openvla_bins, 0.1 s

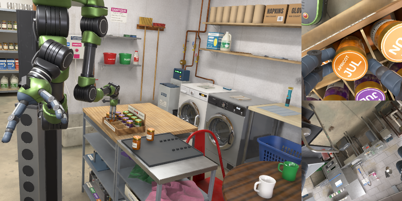R -285 63 643, 26 77 -59, 93 -35 -5, 126, tips 0 -75 146, 12 74 147, -12 74 147. L -275 118 1933, -8 97 23, 3 -23 97, 44, tips 0 30 145, 12 -31 146, -12 -31 147. Base. Camera 1549, 8 -96 -25

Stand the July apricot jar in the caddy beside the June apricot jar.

128 128 128 128 128 128 255 128 128 128 128 128 128 128 128 128 128 128 128 128 128 128 100 128 129 128 128 127 128 128 127 128 128 128 128
